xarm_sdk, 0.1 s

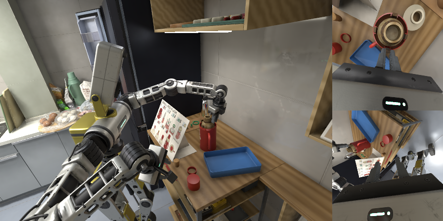R 343 -240 1167, 21 55 -81, -29 -76 -59, 42. L 583 259 1058, -15 15 -98, 71 70 0, 12. Base. Camera 453 -672 1630, -16 88 -46, 99 11 -12
right.set_servo_cartesian([343.3, -239.9, 1167.3, -144.1, 0.1, -20.7])
right.set_gripper_position(321)
left.set_servo_cartesian([582.8, 259.1, 1058.0, -179.9, -12.0, 134.6])
left.set_gripper_position(90)
base.move(0.0, 0.0, 0.0)

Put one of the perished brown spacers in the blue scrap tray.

right.set_servo_cartesian([343.5, -239.9, 1167.2, -144.1, 0.1, -20.7])
left.set_servo_cartesian([581.3, 242.1, 1069.8, -180.4, -15.9, 121.7])
left.set_gripper_position(4)
